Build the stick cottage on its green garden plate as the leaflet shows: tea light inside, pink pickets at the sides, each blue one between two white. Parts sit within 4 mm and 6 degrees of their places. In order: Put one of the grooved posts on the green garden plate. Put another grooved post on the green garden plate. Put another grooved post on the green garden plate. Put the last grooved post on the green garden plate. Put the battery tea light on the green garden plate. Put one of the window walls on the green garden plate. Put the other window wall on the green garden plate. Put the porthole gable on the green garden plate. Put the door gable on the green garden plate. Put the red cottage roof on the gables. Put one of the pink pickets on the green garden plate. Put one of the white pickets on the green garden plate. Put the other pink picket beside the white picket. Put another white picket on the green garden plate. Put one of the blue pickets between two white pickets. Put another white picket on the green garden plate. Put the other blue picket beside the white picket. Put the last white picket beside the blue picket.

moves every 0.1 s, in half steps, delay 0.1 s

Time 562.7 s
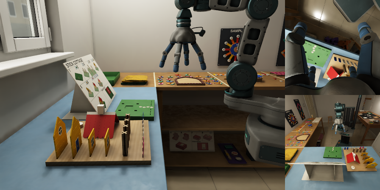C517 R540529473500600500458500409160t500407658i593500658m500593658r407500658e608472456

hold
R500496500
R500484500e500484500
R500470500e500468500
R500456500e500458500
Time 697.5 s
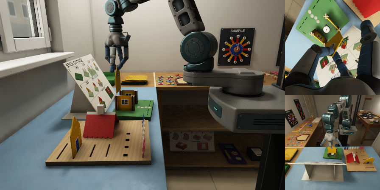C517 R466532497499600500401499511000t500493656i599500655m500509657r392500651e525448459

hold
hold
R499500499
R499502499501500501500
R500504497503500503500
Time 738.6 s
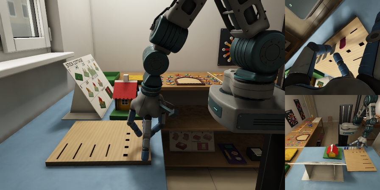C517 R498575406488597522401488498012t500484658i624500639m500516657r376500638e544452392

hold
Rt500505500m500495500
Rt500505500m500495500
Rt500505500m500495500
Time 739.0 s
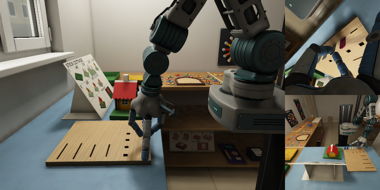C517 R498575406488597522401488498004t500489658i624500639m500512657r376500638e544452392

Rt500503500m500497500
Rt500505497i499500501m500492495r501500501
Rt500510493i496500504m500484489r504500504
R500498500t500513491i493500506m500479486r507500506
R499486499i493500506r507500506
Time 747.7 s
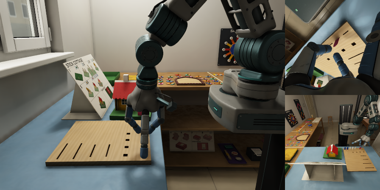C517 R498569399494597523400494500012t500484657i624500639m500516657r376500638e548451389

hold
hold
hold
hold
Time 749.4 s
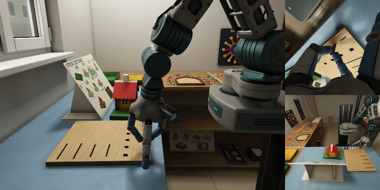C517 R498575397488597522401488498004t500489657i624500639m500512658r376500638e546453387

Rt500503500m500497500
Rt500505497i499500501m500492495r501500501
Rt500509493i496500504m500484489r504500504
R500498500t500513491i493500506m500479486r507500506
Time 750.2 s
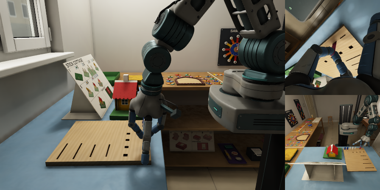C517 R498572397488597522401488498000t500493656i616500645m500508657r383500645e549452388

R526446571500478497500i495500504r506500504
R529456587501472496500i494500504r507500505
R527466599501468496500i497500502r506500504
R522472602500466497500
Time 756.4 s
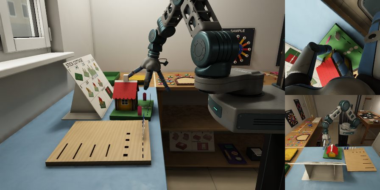C517 R502561514478597503477498403011t500485657i621500641m500515657r377500639e540459459

R530466417496536502500
R530476417496538502500
R529482419493536502500
R526488422493536502500
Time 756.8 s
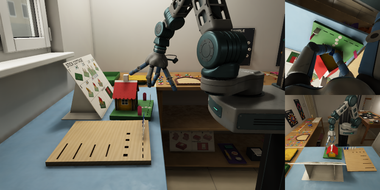C517 R508555496477597507452494413012t500484657i623500639m500516657r376500638e547450441

R525494423495536503500
R521500419495536503500
R513506416495536503500
R500514412496536502500
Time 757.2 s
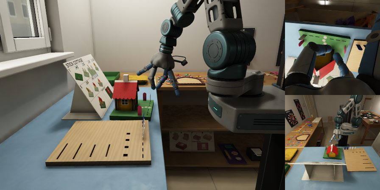C517 R513554479476597509430490429012t500484657i624500639m500516657r376500638e554445426

R486522407496536502500
R477528405496536502500
R473528407497536503500e515506465
R472526408496536504500e511510470
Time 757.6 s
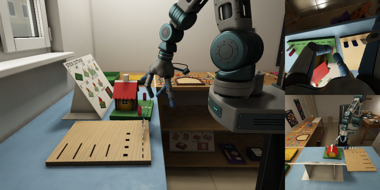C517 R509559459478597513414487451012t500484657i624500639m500516657r376500638e557443415

R472526408496538504500e501512472
R468526410499538504500
R469526411499536504500
R471524415498534506500
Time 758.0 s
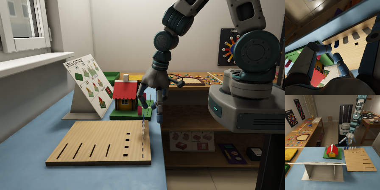C517 R504564442479596518405484474012t500484657i624500639m500516657r376500638e558445408

R471524424498532506500
R479520442499526504500
R488514462500516503500
R495506482499508501500
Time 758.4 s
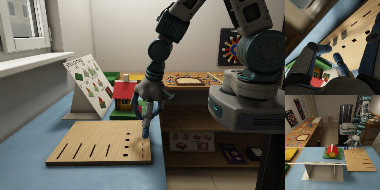C517 R498569425480595522402480498012t500484657i624500639m500516657r376500638e552448402

hold
R500500500500500500500
hold
hold
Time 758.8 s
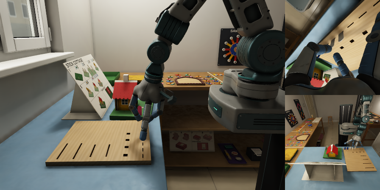C517 R497569424480595522402480500012t500484657i624500639m500516657r376500638e551449400

R503510500500498506500
R506520500501498511500
R506526500
R503526500
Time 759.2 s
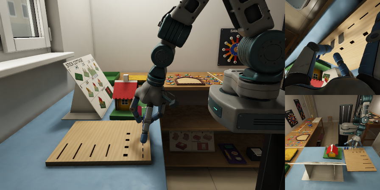C517 R498572424475594523403475499012t500484657i624500639m500516657r376500638e551449401

R500518500
hold
hold
Rt500505500m500495500
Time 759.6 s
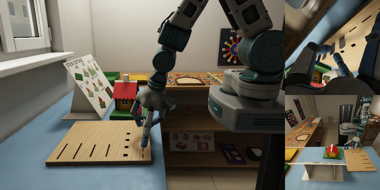C517 R498575424475594523403475499012t500484657i624500639m500516657r376500638e548451401

hold
Rt500505500m500495500
Rt500505500m500495500
Rt500505500m500495500
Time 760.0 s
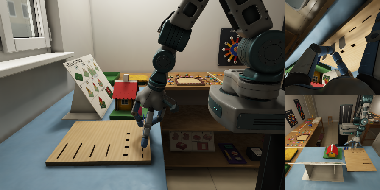C517 R498575424475594523403475499003t500489658i624500639m500511658r376500638e548451401

Rt500503500m500497500
Rt500505497i499500501m500492495r501500501
Rt500509493i496500504m500484489r504500504
R500498500t500513491i493500506m500479485r507500506
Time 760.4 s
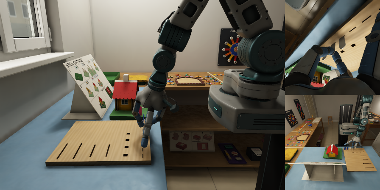C517 R498575424475594523403475499000t500492658i623500639m500509658r377500639e548451401

R500486500t500512492i493500506m500480487r507500506
R499472501i493500506m500481488r507500506
R489454512499500501500t500512493i493500505r507500505
R482440527i494500505r507500505
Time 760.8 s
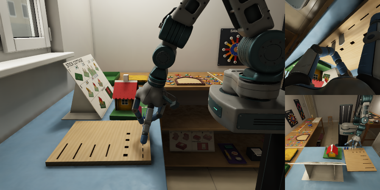C517 R498572424475594523403475499000t500493656i616500645m500508656r383500645e551450401

R485440553
R492450578501502499500i494500504r507500504
R504462595500504497500i497500502r506500504
R514474598500506494500
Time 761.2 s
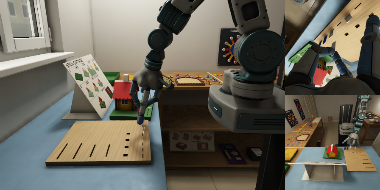C517 R495560434475594523403474499000t500493656i610500650m500508656r391500650e557445404

R522490599500506494500i499500501r505500503e495504533
R523502601501506496500r502500501
R524512599501504496500
R520518601500504494500i501500499r501500500
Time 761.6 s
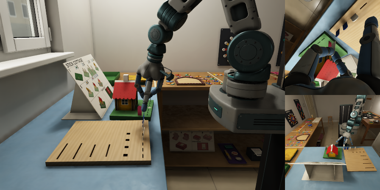C517 R501558458479595523402478504000t500493656i608500651m500508656r397500653e556445411

R517522601500506494500
R517524598501506496500r503500501
R516526597501506496500r504500502
R513526597
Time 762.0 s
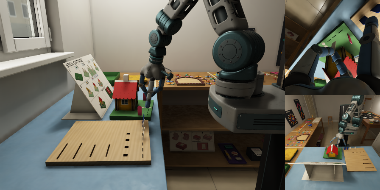C517 R505563480484596523402482507000t500493656i608500651m500508656r399500654e548448424

R508526593500504497500r504500502
R504526583500504497500
R501522559501504499500
R501514535501502499500
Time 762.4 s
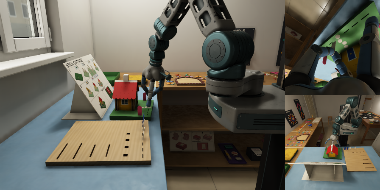C517 R506568497487596523402484510000t500493656i608500651m500508656r402500656e542453439

R500506516
hold
hold
hold
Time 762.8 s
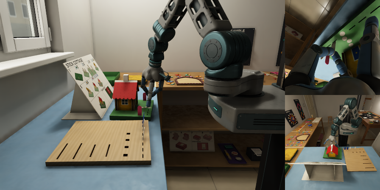C517 R506570502488596524402485510000t500493656i608500651m500508656r403500656e540455443

hold
R499502499
R499506499
R499510499
R500510500
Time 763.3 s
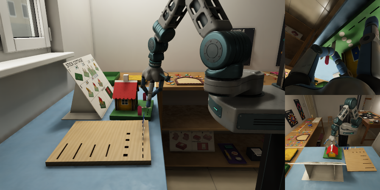C517 R506570502488596524402485510000t500493656i608500651m500508656r403500656e540455443

R500510500
R500512500
R500512500
R500512500e501512501
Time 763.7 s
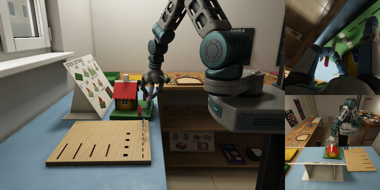C517 R506573501488596524402485510000t500493656i608500651m500508656r403500656e539456445

R499512501e500512503
R499508499
hold
R500500500
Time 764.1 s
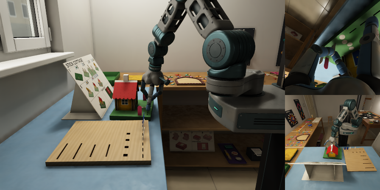C517 R506574502488596524402485510000t500493656i608500651m500508656r403500656e539458445

hold
hold
hold
hold
hold
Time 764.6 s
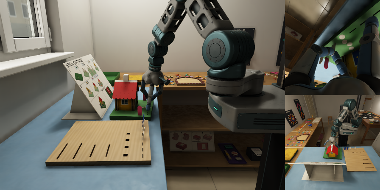C517 R506574502488596524402485510000t500492657i608500651m500508657r403500656e539458445

Rt500506497m500490494
Rt500501500m500499500
Rt500498500m500502500
Rt500496500m500503500
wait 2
Ri505500496m500502500r491500495
Rt500498500i510500492r485500491
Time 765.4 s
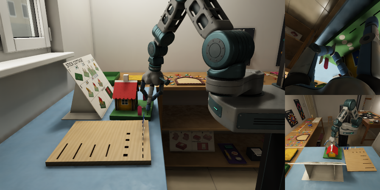C517 R506574502488596524402485510003t500489657i608500651m500511657r403500656e539458445

R500492500t500498501i510500492m500502501r485500491
R499478501i509500492r486500490
R504466493499498501500i507500494r489500492
R513458479496498502500i505500495m500501500r491500493
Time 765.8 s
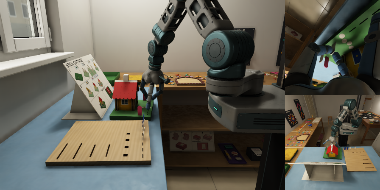C517 R506572502488596524402485510007t500487657i618500643m500513657r388500647e539457444

R511458454490496502500t500498500i504500497m500503500
R500464428485494502500r496500497
R485476409482490503500t500498500m500502500r497500498
R471492400479490500500r497500498
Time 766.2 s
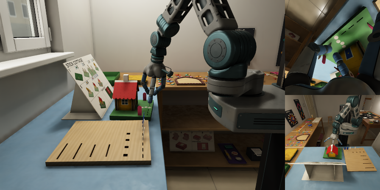C517 R507564492485597517402484508011t500485657i624500638m500515657r379500640e545451436

R467506396477490499500
R470516398479490500500r499500499
R476522401479490500500
R480526405480490498500
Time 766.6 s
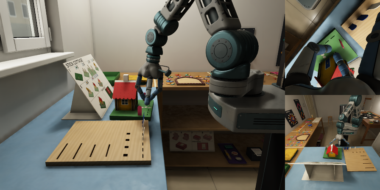C517 R501564470484599502401484503012t500484658i624500638m500516657r376500638e545449430

R485524423484492500500e494514492
R491516447489494501500e497510495
R497508470
R497504492497500500500
